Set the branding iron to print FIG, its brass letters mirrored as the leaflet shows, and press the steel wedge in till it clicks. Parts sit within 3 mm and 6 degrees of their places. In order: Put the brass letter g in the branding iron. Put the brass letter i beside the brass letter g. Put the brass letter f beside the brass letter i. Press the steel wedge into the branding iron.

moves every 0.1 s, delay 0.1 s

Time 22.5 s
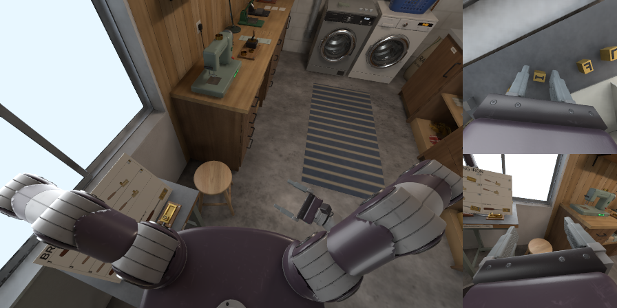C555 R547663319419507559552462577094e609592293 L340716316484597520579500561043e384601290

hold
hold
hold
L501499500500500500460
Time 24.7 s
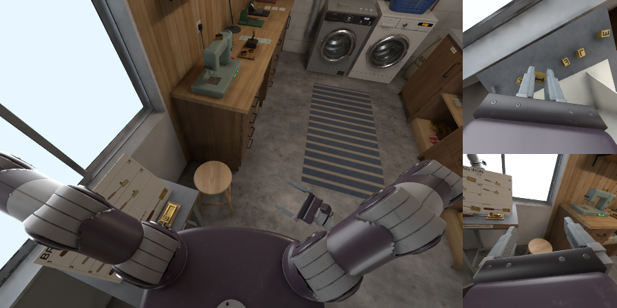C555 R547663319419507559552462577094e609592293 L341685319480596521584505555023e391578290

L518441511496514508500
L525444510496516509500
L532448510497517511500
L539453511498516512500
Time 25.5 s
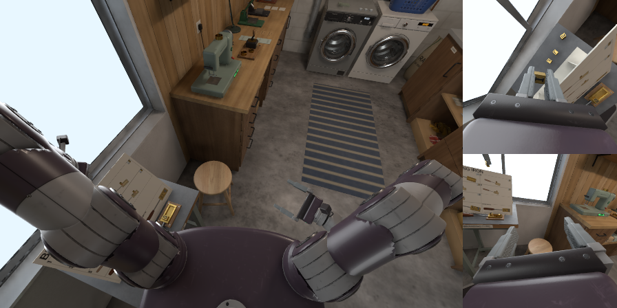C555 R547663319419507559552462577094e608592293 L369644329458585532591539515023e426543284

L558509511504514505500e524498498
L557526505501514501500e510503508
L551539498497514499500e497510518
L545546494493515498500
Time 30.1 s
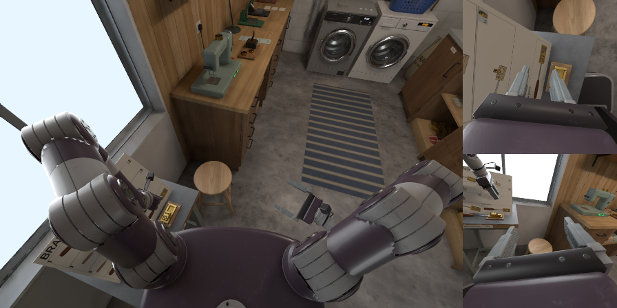C555 R547664319419507559552462577094e608593293 L417684327484587547590533470043e421568305

L463446524503504518500
L461447523500503516500
L460450521496501512500
L457453518493499507500
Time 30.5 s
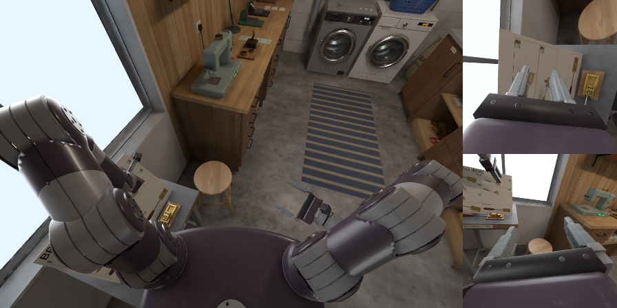C555 R547664319419507559552462577094e608592293 L401661337467580551577554466043e431551294

L452459515492496501500
L448468512491493495500
L453484508494493492500
L461498504499494491500
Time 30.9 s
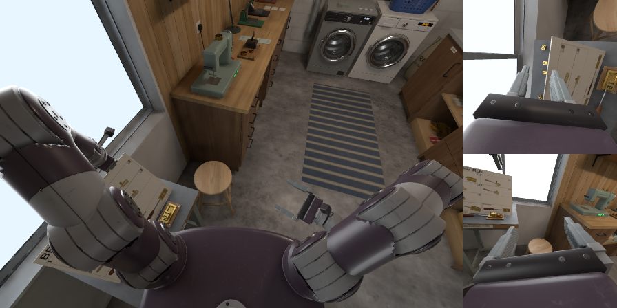C555 R547664319419507559552462577094e608592293 L381646344465586538580548465043e432544289

L466503502501494491500
L466509502502495490500
L459523502505497487500
L457538501508498486500
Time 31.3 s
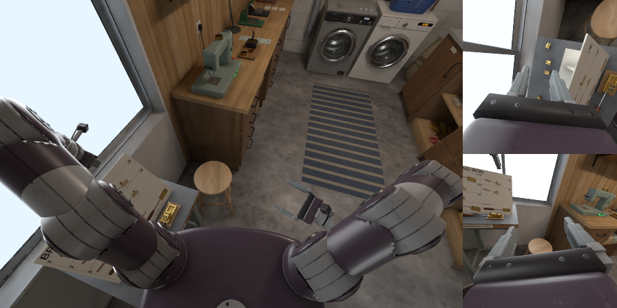C555 R547664319419507559552462577094e608592293 L365650346477590537590534473043e421550291

L463548498510500487500
L474555494511501488500
L486559490511501489500
L496560487510501491500
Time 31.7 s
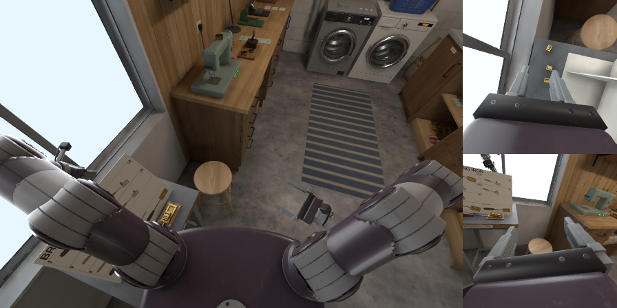C555 R547664319419507559552462577094e609592292 L352672345496587549595518476043e401571293

L503561485508501491500
L506559486505501491500
L507552488501501493500
L507541490499501494500
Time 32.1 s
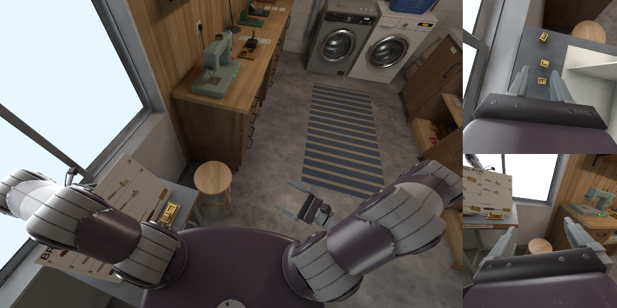C555 R547664319419507559552462577094e609592293 L353698340510582557597506475043e388595290

L506527494499500496500
L504514496499500498500
L503505498
hold
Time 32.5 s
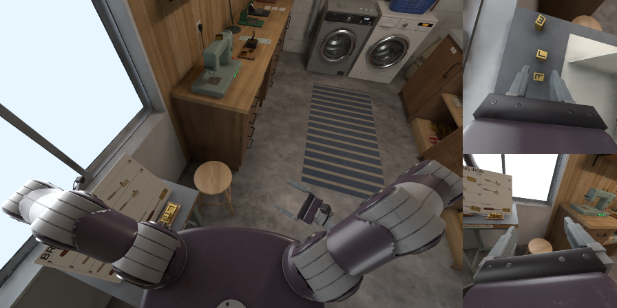C555 R547664319419507559552462577094e609592293 L354708337515582556597500474043e386606289

L501500499
hold
hold
L501503502
L502507504
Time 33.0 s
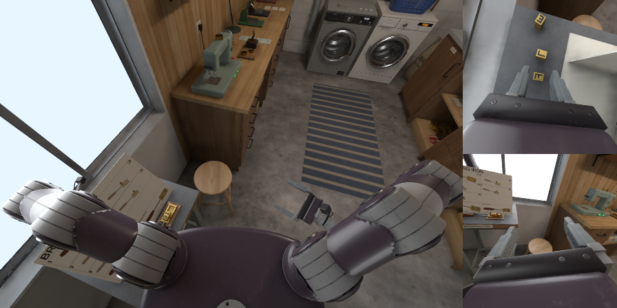C555 R547664319419507559552462577094e609592293 L354708337515582555597500474043e386607289

L502513504
L501517502500501500500
L501514501
L500508500
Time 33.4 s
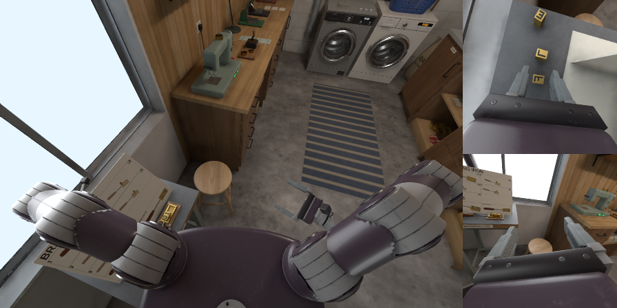C555 R547664319419507559552462577094e609592293 L355714339515582555596500473043e385613290

L500503499
hold
hold
L501499500500500500460
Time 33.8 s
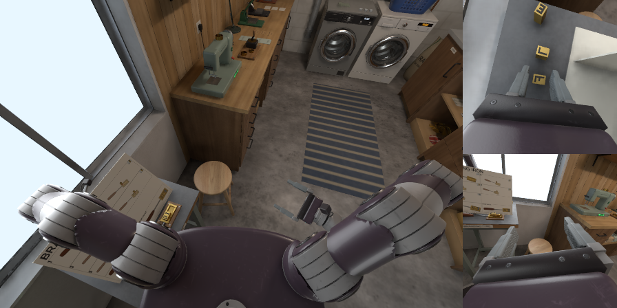C555 R547664319419507559552462577094e609592293 L355717339515582555596500473043e385615290

L501499500500500500460
L500499500500500500474
hold
hold
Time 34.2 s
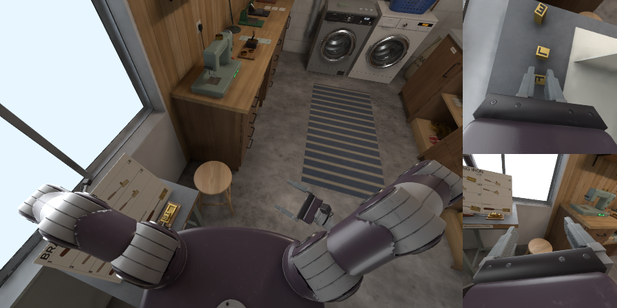C555 R547664319419507559552462577094e609592293 L355717339516582555596500473023e385615291

hold
L501489499
L500477500501499501500
L495460503504498505500
L491445506507496510500
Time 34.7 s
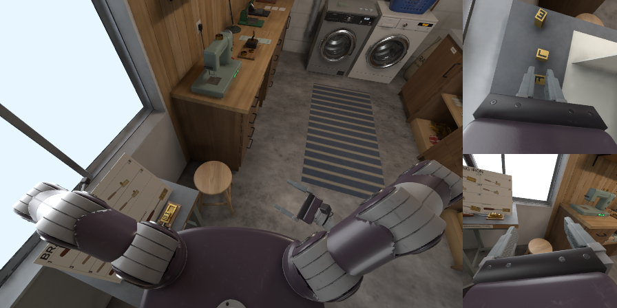C555 R547664319419507559552462577094e609592293 L355712339514582556597501474023e386611290

L489436508508496511500
L488433510508496511500
L491432511508496510500
L496432510508496509500
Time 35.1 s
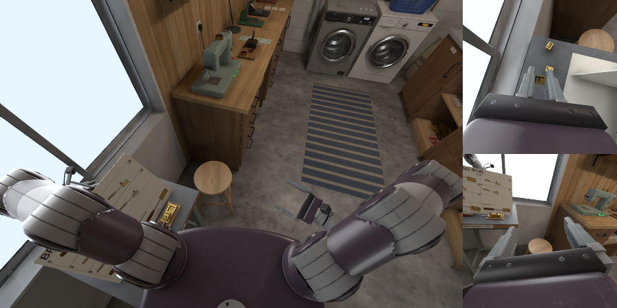C555 R547664319419507559552462577094e609593293 L350687343497576565596519481023e392589288

L508434506508496508500
L521437502508497507500
L536445497507498505500
L548454493506499502500
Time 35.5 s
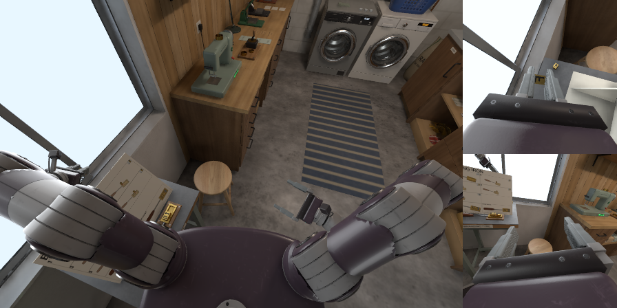C555 R547664319419507559552462577094e609592293 L353658345483567572594533491023e406569284

L556467490505500500500
L561480487504501497500
L563497486502503495500
L563512486499505493500
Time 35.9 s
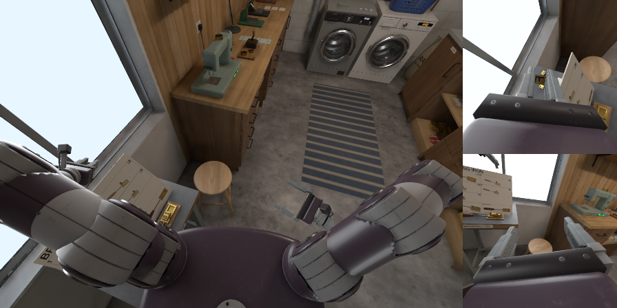C555 R547664319419507559552462577094e608592293 L376644341481561577594535496023e426556277

L558527486497505492500
L553538487496505491500
L547547487495505491500
L542553487493506492500
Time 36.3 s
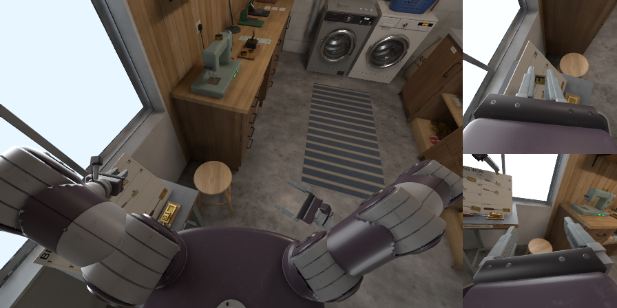C555 R547664319419507559552462577094e608592293 L401654335492565576596525489023e434556274

L537556487491506493500
L534557487490506493500
L531558486490506494500
L527558486490506495500
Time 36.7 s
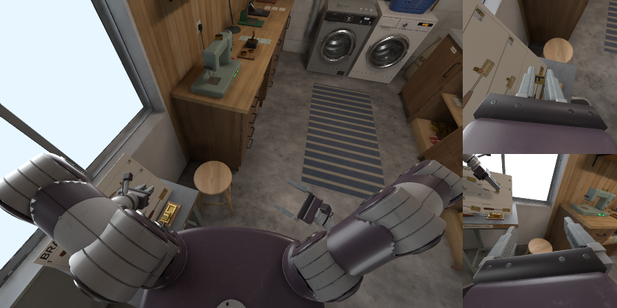C555 R547664319419507559552462577094e609592293 L418679329507574567597511478023e428569281

L522552488491505496500
L515543490493504497500
L509529493496503498500
L504517496
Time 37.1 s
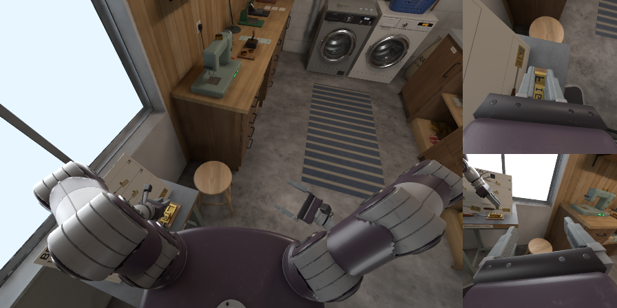C555 R547664319419507559552462577094e609592293 L428702324517581556595501469023e422586288

L501507498
L500501499
hold
hold
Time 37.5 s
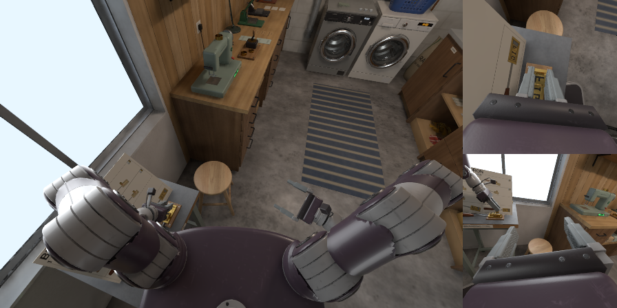C555 R547664319419507559552462577094e609592293 L430706323518582555595500468023e422590289

hold
L500501499e497501502
L500504499e495503504
L500505499e495504504
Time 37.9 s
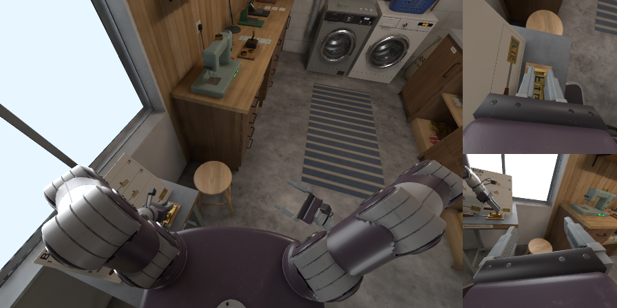C555 R547664319419507559552462577094e608593293 L430707323518582555595500468023e421591289

L500505499499500500500e496504504
L500504499e496504504
L500504500
L500505499
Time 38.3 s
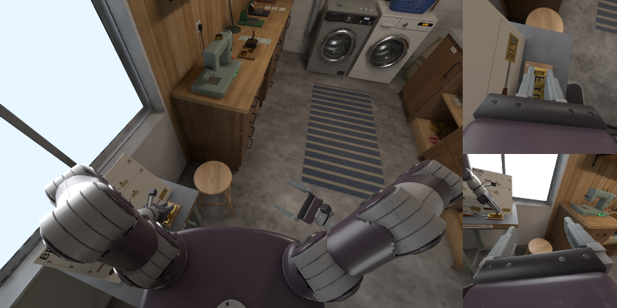C555 R547663319419507559552462577094e609592293 L430709323518582554595500468023e419593291

L499505499
L499505499e495506502
L500505499e494506504
L500504498
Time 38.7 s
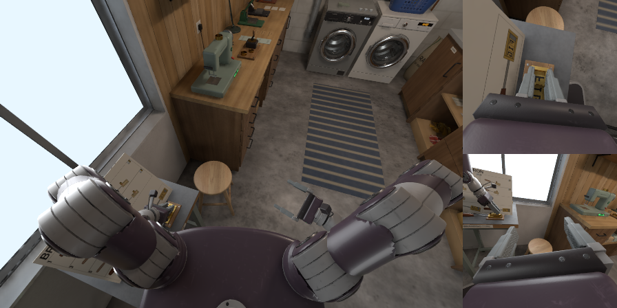C555 R547663319419507559552462577094e608592293 L430712323519582554595500468023e418595292

L499504497
L499504498
L500503498e495505503
L500502498500499500500e494504504
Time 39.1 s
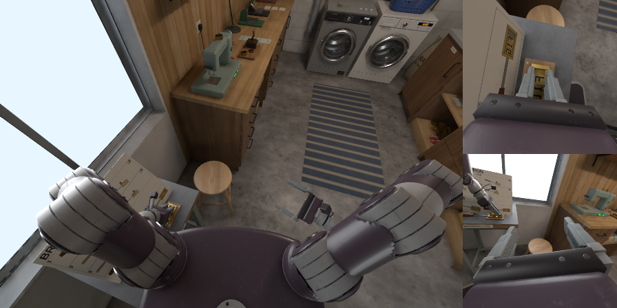C555 R547663319419507559552462577094e608592293 L429714323518582554595500468023e416597292

hold
L499500499
hold
hold
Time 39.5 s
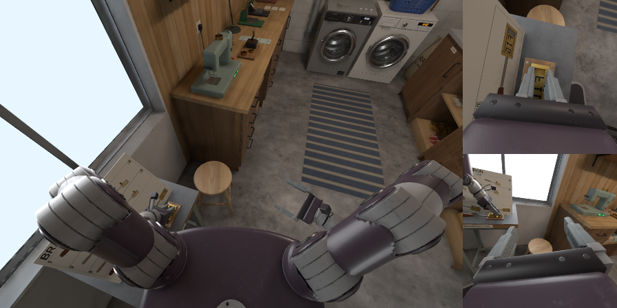C555 R547664319419507559552462577094e608593293 L429715322518582554595500468023e415599293

L499499499500500500511
L499497500
L500489500
L500478500500499500500
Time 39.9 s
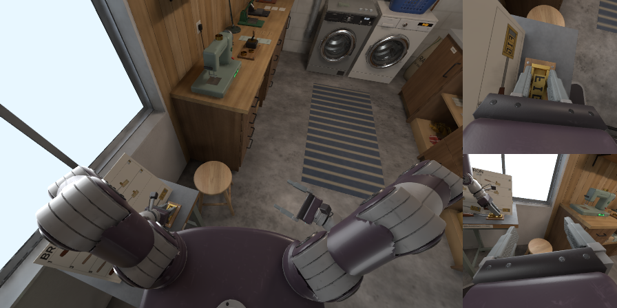C555 R547664319419507559552462577094e609593293 L429714322518582554595500468034e415598293

L495462501501494498500
L489448503501488496509
L483441503500481493500
L480441503499476490500
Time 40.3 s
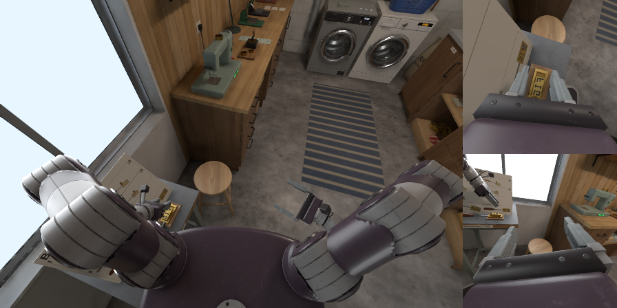C555 R547664319419507559552462577094e609593293 L426695323514581556598497481043e418583290

L476443503499473488500
L473446503500471488500
L469447501500470489500
L466449499500469490500
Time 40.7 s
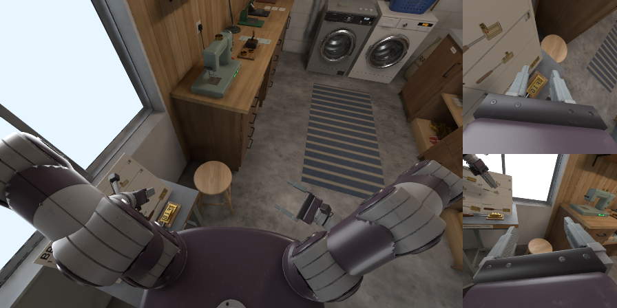C555 R547664319419507559552462577094e609593293 L415671324502581559595481523043e424559283

L462452495500468492500
L459456490499468494500
L453463485497468498500
L447470479495469502500
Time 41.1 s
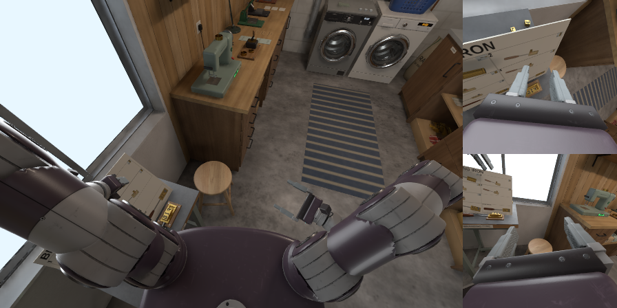C555 R547664319419507559552462577094e608593293 L398651321483582554571472565043e433542275

L442479473492475507500
L439488468487481511500
L437495466483485512500
L438500465481487511500
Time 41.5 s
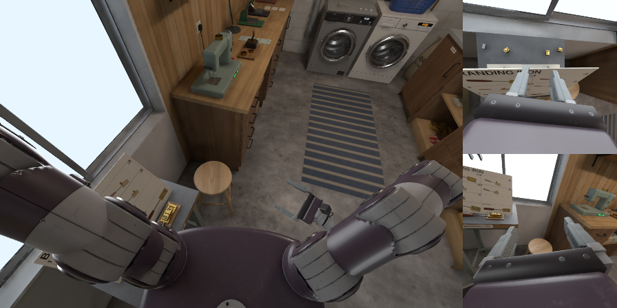C555 R547664319419507559552462577094e609593293 L373644309458585532547490588043e435539273

L439505466481488509500
L440509466482487508500
L443514467487480506500
L448520468494473505500
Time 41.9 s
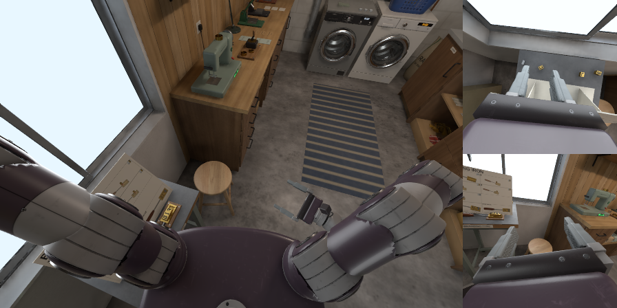C555 R547664319419507559552462577094e609593293 L347648295446584500529519594043e423547277

L456527470500469505500
L463533472503466506500
L472539474505465507500
L480544476506466508500
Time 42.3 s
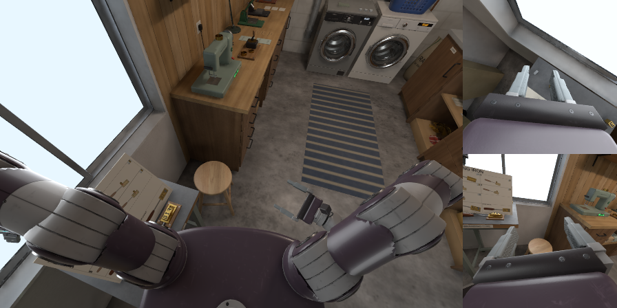C555 R547664319419507559552462577094e609593293 L329661283447581474481518596043e406562281

L487549478507467508500
L492553480507467508500
L496557482507470507500
L500558484507473505500
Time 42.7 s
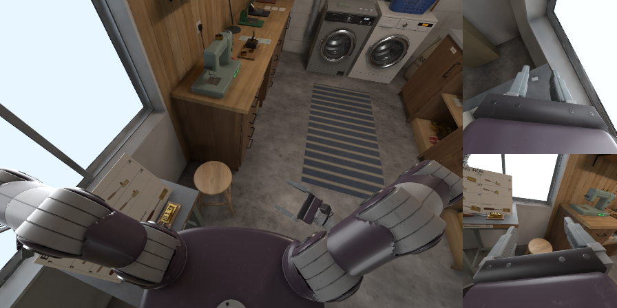C555 R547664319419507559552462577094e609593293 L324684274457580458435505576043e394584283

L502552487505480503500
L503544490503486501500
L503531494502492499500
L503519497501497499500
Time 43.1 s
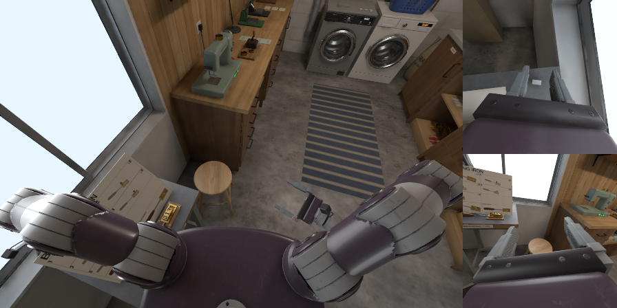C555 R547664319419507559552462577094e609593293 L324705268468581452416500555043e387605283

L502508498500499500500
L501502499
hold
hold
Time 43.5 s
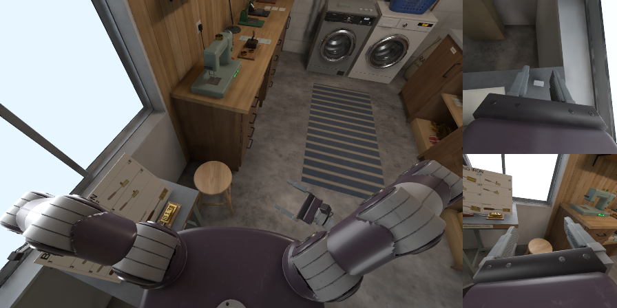C555 R547664319419507559552462577094e609593293 L324709268469582451415500553043e386610283

L500502502
L500507504
L501513503500501500500
L501516502
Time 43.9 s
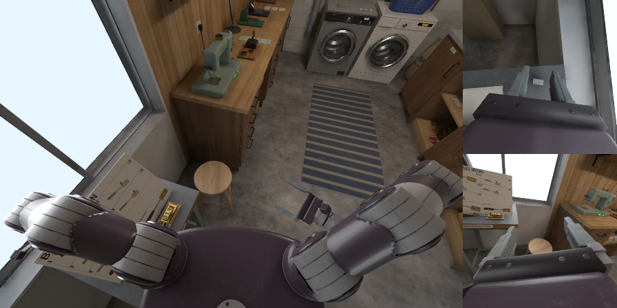C555 R547664319419507559552462577094e609593293 L324711269469582451416500554043e386611284

L500512501
L500508500
hold
hold
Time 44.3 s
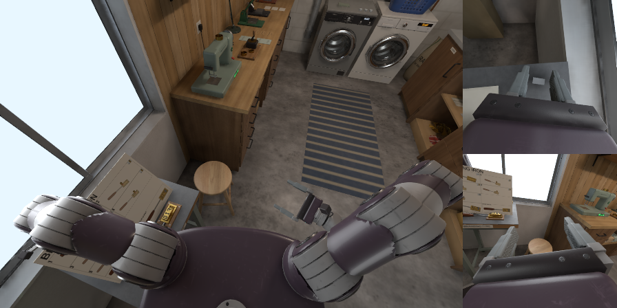C555 R547664319419507559552462577094e609593293 L324717269469582451416500554043e386617284

hold
L501499499501500500460
L501499500501500500460
L501499500500500500465
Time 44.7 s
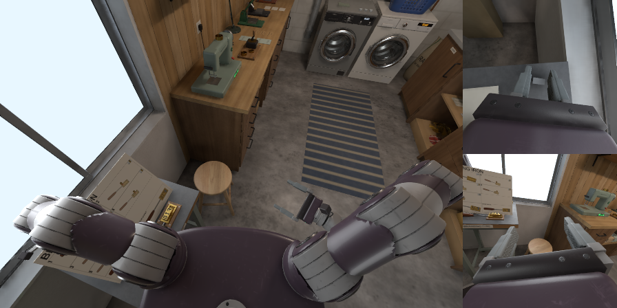C555 R547664319419507559552462577094e609593293 L324717269469582452416500554024e385617284

hold
hold
hold
L501490499
L500478500500501501500
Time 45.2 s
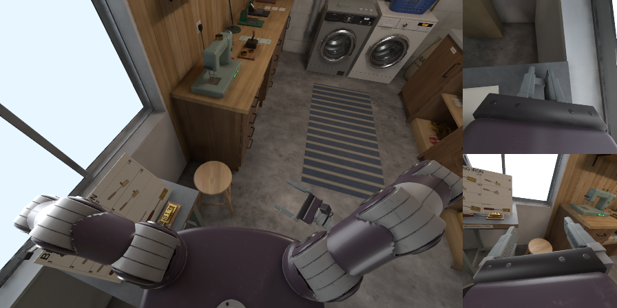C555 R547664319419507559552462577094e609593293 L325716269469582452416500554023e386617284

L497462507501506503500
L495449515502512505500
L494442522502518506500
L495442526501523507500
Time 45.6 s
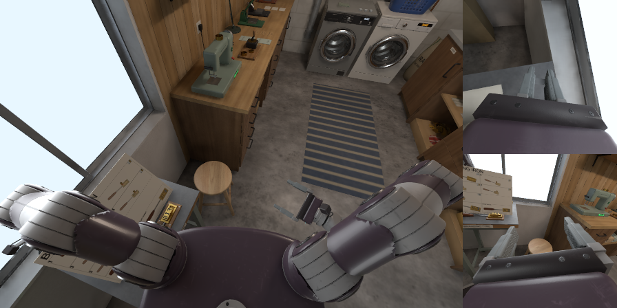C555 R547664319419507559552462577094e609593293 L323699274458581459424494565023e389602284

L499443529499527507500
L503445531498528506500
L509446532497529506500
L516449532496529506500
